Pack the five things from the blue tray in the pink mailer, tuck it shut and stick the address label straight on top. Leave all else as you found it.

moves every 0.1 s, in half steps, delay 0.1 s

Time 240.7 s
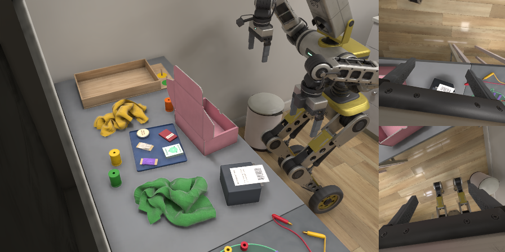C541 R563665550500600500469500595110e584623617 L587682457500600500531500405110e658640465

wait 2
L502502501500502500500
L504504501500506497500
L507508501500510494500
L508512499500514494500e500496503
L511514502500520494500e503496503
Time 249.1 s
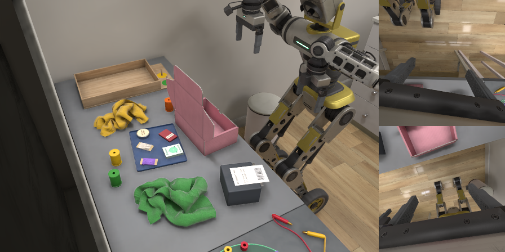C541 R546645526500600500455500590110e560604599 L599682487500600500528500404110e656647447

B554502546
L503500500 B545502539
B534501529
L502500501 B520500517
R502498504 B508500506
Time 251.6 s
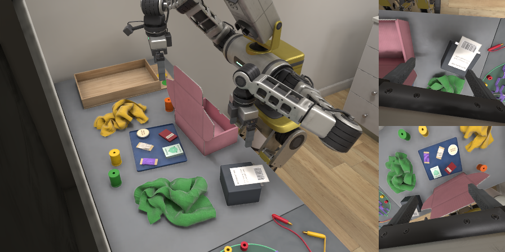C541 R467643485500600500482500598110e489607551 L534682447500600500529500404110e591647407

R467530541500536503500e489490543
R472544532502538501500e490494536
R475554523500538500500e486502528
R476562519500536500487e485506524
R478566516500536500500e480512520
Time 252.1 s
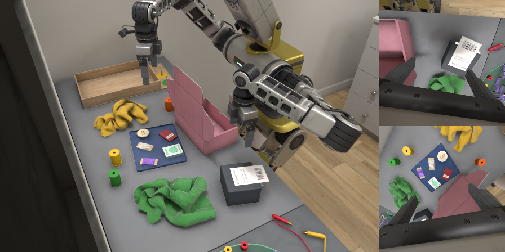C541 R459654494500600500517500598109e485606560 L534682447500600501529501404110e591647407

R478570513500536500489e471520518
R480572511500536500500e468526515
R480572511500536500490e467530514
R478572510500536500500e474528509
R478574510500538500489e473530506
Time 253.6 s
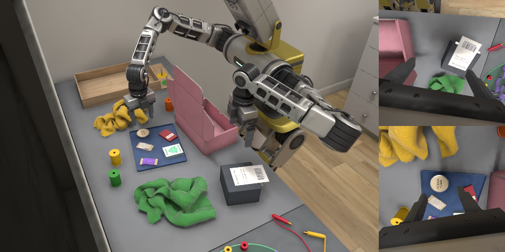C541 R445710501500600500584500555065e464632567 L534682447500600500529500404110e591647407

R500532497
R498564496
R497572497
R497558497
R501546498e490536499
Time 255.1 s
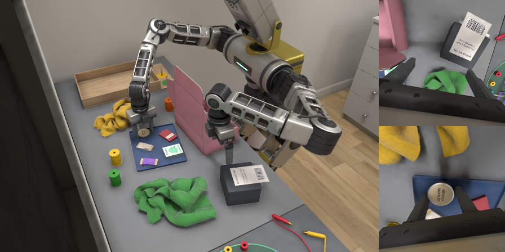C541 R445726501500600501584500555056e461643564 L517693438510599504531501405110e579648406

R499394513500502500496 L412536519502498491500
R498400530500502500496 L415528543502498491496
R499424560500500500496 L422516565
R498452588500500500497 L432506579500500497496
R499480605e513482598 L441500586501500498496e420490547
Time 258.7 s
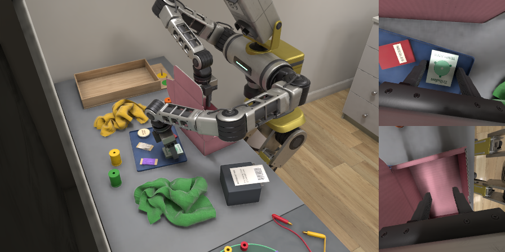C541 R505706516500600500586500550046e470621571 L476728475521597507533500406066e524660433

L500498500500500500497
hold
L500500500500500500497
hold
L500500500500500500497
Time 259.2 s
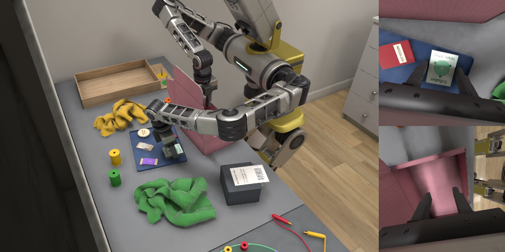C541 R505706516500600500586500550046e470621571 L476728475521597507533500406060e524660433

hold
L500500500500500500497
hold
L500500500500500500497
hold
R498498506 L500492500500498500500
R482482530 L500454500500492500500
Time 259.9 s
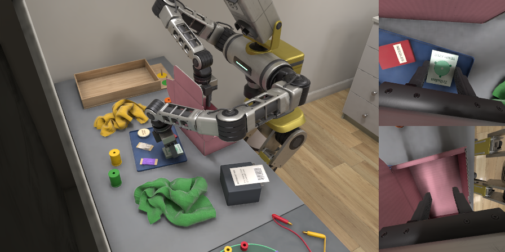C541 R505706516500600500586500550046e470621571 L476728475521597507533500406053e524660433

R464466556 L501414498500486500500
R453474578 L507396492500480500500
R447490589500498500500 L516400479500476500500e531446477
R443500591e515538629 L532426454500470500500e551456460
R443500591e526546626 L549452434500466500500
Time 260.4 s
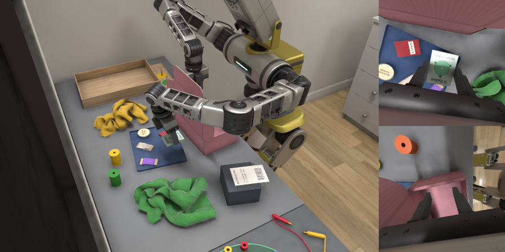C541 R496700531500600500586500551046e469625596 L478707473520598510547500412053e528650429

R436500582503498500500e531554617 L558478421500466500500
R426502573e534558595 L562494416501466498500
R410502552502498501500e526546562 L563500415501466498500
R400500527e509526526 L565500419500466500500
R398500496502498501500e488502487 L570502428498464499500
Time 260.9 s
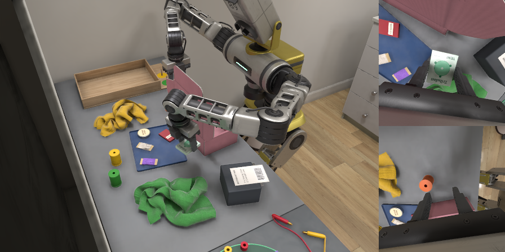C541 R477701552500600499585500552046e477639624 L493700452515597516573500431053e551647414

R398502468e470484453 L574502442500464497500
R407500443e459478428 L578500462501464498500
R418500426500498503500e458476414 L582500481500464500500
R436500412 L588500505498464499500
R452500403500498503512 L590500528498464499500
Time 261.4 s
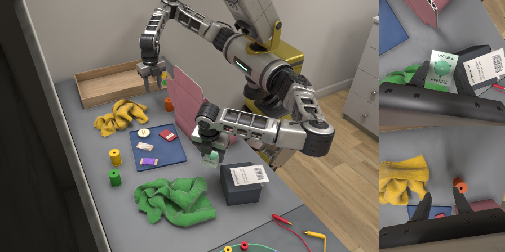C541 R451701542501600500585499553046e470636611 L514701439508597521592501460053e578650406

R470500394 L580498548500464500500
R486500388499498502512 L567500563501464498500
R498502387 L544500575501464498500
R504512392e493502396 L521500582501464498500
R504540413e495514411 L498498588501464498500
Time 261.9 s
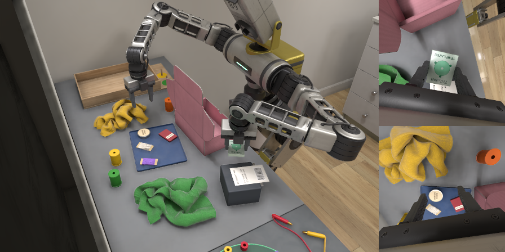C541 R444701515500600501584500554067e463634584 L533701452501598522600500494053e596654407

R503564439500498500500 L478498592500464500500e425460495
R502550467 L461500596500466500500e393448505
L452500598502466501500
L447498597503466500500
L444502595503466500500
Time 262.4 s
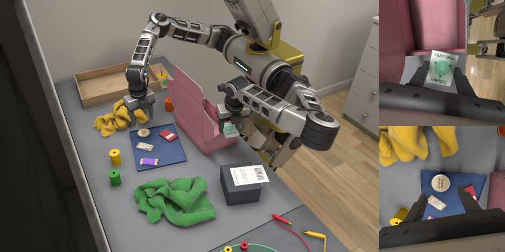C541 R445710501500600501584499555067e462639569 L527701477494598521596500527053e574644408

L448520587502468501500
L456534575500474500500e395478554
L473526546500486500500
hold
hold
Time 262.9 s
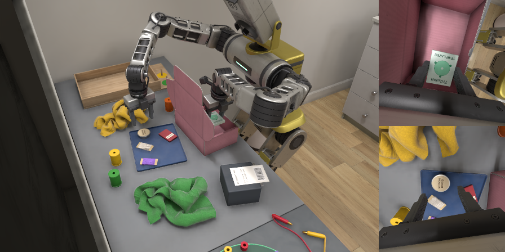C541 R445710501500600500584500555067e462639569 L516705497490598519587500549053e545636420

L499500502502500501500
hold
hold
R500548500 L498536499
R502590501 L498574496
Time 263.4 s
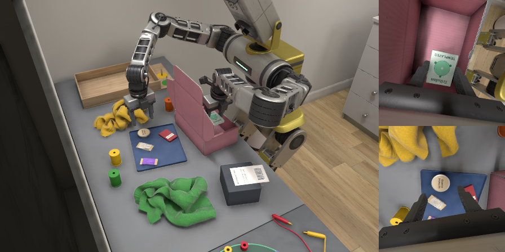C541 R445710501500600501584500555067e462639569 L516706498489597519587500550053e545636420

R503588500 L500586494
R501556498 L501574496e482538500
R500528500 L501558496
L498540499
R500500500 L500520500
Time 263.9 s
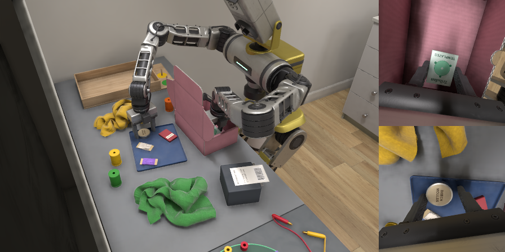C541 R446728501500600501583500555067e460647567 L516725496489597519587500550053e540647420

hold
L500500500
hold
R500500500500500500496 L500500500500500500513
hold
R500500500500500500496
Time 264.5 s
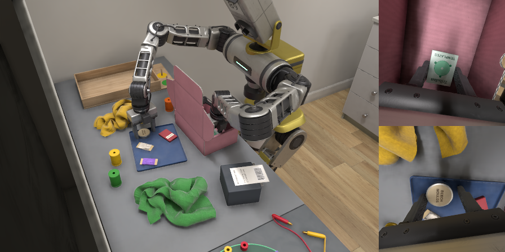C541 R446728501500600501584500555063e460647567 L516728497489597519587500550058e539649420

hold
R500500500500500500496
hold
R500500500500500500496
hold
R500492500 L500492500
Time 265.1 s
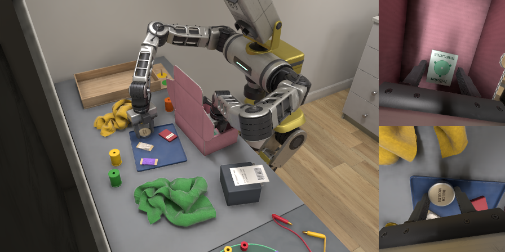C541 R446728501500600500584500555053e460647567 L516727497489597519587500550066e539649420

R500454500 L500452500
R499412502500502500496 L500410500
R499394513 L500390500500498500500e535434499
R499400528 L499390502e536438502
R497424558e510458564 L496390502500496500500e534446503
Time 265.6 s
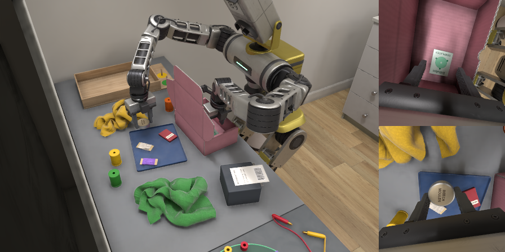C541 R445712502500600500584500554053e461640570 L516711496488597519586500550066e544639420

R496452587e510470586 L493388502500492500500e530450505
R497480604500502500500e511488600 L492388503500488500500e526452509
R502494608e516500604 L490390502500486497500e522456514
R515500605e522506603 L489392501500486497500e518458519
R531500601e528510601 L487390502500486500500e516458522
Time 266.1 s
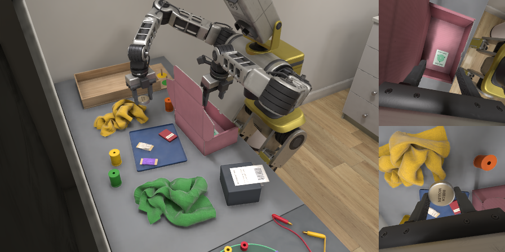C541 R445701525499600500584501553053e465634594 L514681497487597518582500557066e552625422

R552500593501502498500e534512595 L483390501500486500500e510458525
R569500579e537516588 L474394499500484500500
R584500565e538518575 L457404495500484500500
R594500550501502498500e534518559 L438416489500482500500
R601500521e520504528 L415442482500482500500
